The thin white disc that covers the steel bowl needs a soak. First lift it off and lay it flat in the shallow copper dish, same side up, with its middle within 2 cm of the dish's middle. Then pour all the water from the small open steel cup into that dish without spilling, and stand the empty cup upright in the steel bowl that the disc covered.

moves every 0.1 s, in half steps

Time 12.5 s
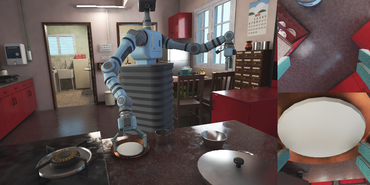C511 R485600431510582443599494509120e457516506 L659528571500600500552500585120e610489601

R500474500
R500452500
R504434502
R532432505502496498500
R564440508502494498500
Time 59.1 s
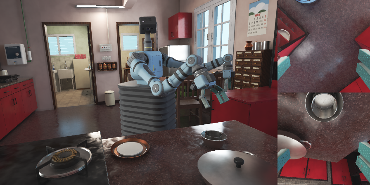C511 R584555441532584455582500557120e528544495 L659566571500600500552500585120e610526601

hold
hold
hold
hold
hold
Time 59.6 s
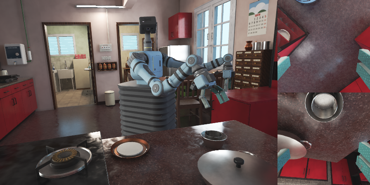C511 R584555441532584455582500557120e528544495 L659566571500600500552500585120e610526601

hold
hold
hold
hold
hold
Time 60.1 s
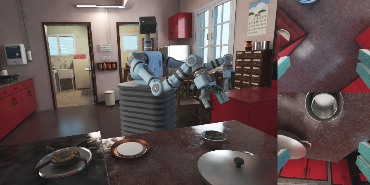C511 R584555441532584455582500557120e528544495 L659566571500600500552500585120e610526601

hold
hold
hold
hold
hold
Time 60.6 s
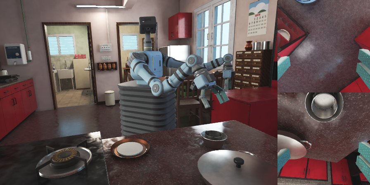C511 R584555441532584455582500557120e528544495 L659566571500600500552500585120e610526601

hold
hold
hold
hold
hold
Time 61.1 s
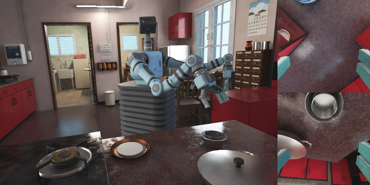C511 R584555441532584455582500557120e528544495 L659566571500600500552500585120e610526601

hold
hold
hold
hold
hold
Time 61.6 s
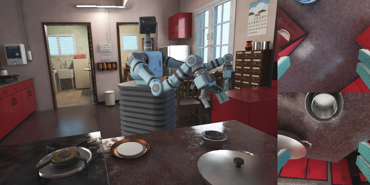C511 R584555441532584455582500557120e528544495 L659566571500600500552500585120e610526601

hold
hold
hold
hold
hold
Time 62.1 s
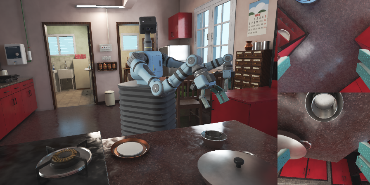C511 R584555441532584455582500557120e528544495 L659566571500600500552500585120e610526601

hold
hold
hold
hold
hold
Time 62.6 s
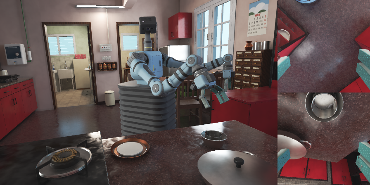C511 R584555441532584455582500557120e528544495 L659566571500600500552500585120e610526601

hold
hold
hold
hold
hold
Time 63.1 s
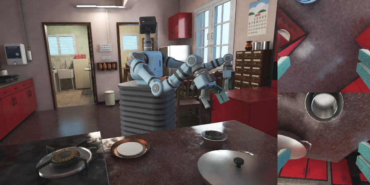C511 R584555441532584455582500557120e528544495 L659566571500600500552500585120e610526601

hold
hold
hold
hold
hold
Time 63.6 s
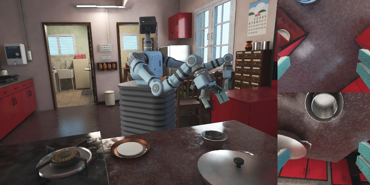C511 R584555441532584455582500557120e528544495 L659566571500600500552500585120e610526601

hold
hold
hold
hold
hold
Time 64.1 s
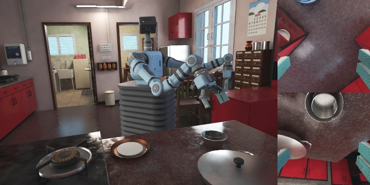C511 R584555441532584455582500557120e528544495 L659566571500600500552500585120e610526601

done
